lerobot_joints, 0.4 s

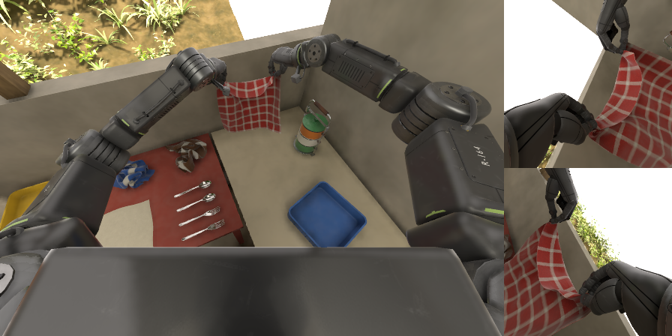R joints 85 29 -86 65 92 -30 -23, 724 -84 1222, 39 13 -91, 57 74 35, 0, tips 13 39 102, 20 46 104, 5 46 104, -8 36 47, -18 35 43. L joints 62 30 -57 94 25 -66 31, 670 112 1222, 39 12 -91, -88 34 -34, 0, tips 15 -46 99, 20 -45 104, 4 -44 103, -9 -36 47, -18 -35 43. Torso joints 929. Base. Head 0 60. Camera 123 0 1582, 50 0 -87, 0 -100 0
{"right_j1.pos": 84.5, "right_j2.pos": 28.9, "right_j3.pos": -86.5, "right_j4.pos": 64.9, "right_j5.pos": 92.1, "right_j6.pos": -30.1, "right_j7.pos": -22.5, "right_grip.pos": 0, "right_thumb_x.pos": 13.3, "right_thumb_y.pos": 39.0, "right_thumb_z.pos": 102.2, "right_index_x.pos": 20.2, "right_index_y.pos": 46.2, "right_index_z.pos": 104.4, "right_middle_x.pos": 5.1, "right_middle_y.pos": 45.8, "right_middle_z.pos": 104.3, "right_ring_x.pos": -8.5, "right_ring_y.pos": 35.9, "right_ring_z.pos": 47.0, "right_little_x.pos": -18.3, "right_little_y.pos": 35.3, "right_little_z.pos": 42.5, "left_j1.pos": 62.3, "left_j2.pos": 30.0, "left_j3.pos": -56.6, "left_j4.pos": 93.7, "left_j5.pos": 25.0, "left_j6.pos": -66.2, "left_j7.pos": 31.0, "left_grip.pos": 0, "left_thumb_x.pos": 14.5, "left_thumb_y.pos": -46.2, "left_thumb_z.pos": 99.1, "left_index_x.pos": 20.2, "left_index_y.pos": -44.9, "left_index_z.pos": 104.0, "left_middle_x.pos": 4.5, "left_middle_y.pos": -44.4, "left_middle_z.pos": 103.3, "left_ring_x.pos": -8.6, "left_ring_y.pos": -35.8, "left_ring_z.pos": 47.4, "left_little_x.pos": -18.3, "left_little_y.pos": -35.2, "left_little_z.pos": 42.9, "t1.pos": 928.7, "forward.pos": 0.0, "left.pos": 0.0, "turn_left.pos": 0.0, "pan.pos": 0.0, "tilt.pos": 59.9}

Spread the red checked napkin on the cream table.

{"right_j1.pos": 80.4, "right_j2.pos": 19.1, "right_j3.pos": -75.0, "right_j4.pos": 44.0, "right_j5.pos": 103.6, "right_j6.pos": -31.2, "right_j7.pos": -49.1, "right_grip.pos": 0, "right_thumb_x.pos": 15.3, "right_thumb_y.pos": 54.7, "right_thumb_z.pos": 94.4, "right_index_x.pos": 17.8, "right_index_y.pos": 37.8, "right_index_z.pos": 100.8, "right_middle_x.pos": 4.5, "right_middle_y.pos": 36.8, "right_middle_z.pos": 99.8, "right_ring_x.pos": -8.6, "right_ring_y.pos": 36.1, "right_ring_z.pos": 47.0, "right_little_x.pos": -18.0, "right_little_y.pos": 35.3, "right_little_z.pos": 42.4, "left_j1.pos": 64.0, "left_j2.pos": 24.8, "left_j3.pos": -58.0, "left_j4.pos": 85.5, "left_j5.pos": 15.0, "left_j6.pos": -63.2, "left_j7.pos": 36.0, "left_grip.pos": 0, "left_thumb_x.pos": 18.6, "left_thumb_y.pos": -71.6, "left_thumb_z.pos": 78.9, "left_index_x.pos": 16.1, "left_index_y.pos": -27.2, "left_index_z.pos": 94.5, "left_middle_x.pos": 3.6, "left_middle_y.pos": -27.8, "left_middle_z.pos": 93.1, "left_ring_x.pos": -8.7, "left_ring_y.pos": -35.9, "left_ring_z.pos": 47.3, "left_little_x.pos": -18.0, "left_little_y.pos": -35.2, "left_little_z.pos": 43.2, "t1.pos": 930.6, "forward.pos": 0.0, "left.pos": 0.1, "turn_left.pos": 0.0, "pan.pos": 0.1, "tilt.pos": 59.9}
